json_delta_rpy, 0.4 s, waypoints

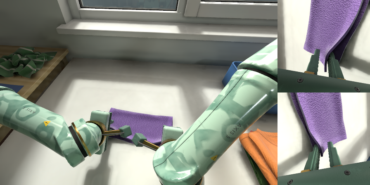R 433 -63 32, 62 -5 -78, 78 -5 62, 20. L 465 137 32, 63 -3 -78, -78 6 -63, 20. Base. Head 6 46. Camera 228 9 460, 69 7 -72, 10 -99 0

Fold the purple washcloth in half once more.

{"right": {"position": {"x": -7.9, "y": -0.3, "z": -1.3}, "rotation": {"roll": 0.5, "pitch": 11.8, "yaw": 0.0}}, "left": {"position": {"x": -6.6, "y": -0.4, "z": -3.6}, "rotation": {"roll": 0.9, "pitch": 10.5, "yaw": 0.1}}, "base": {"forward": 0.0, "left": -0.2, "turn_left": 0.0}, "head": {"pan": 0.1, "tilt": -0.1}}
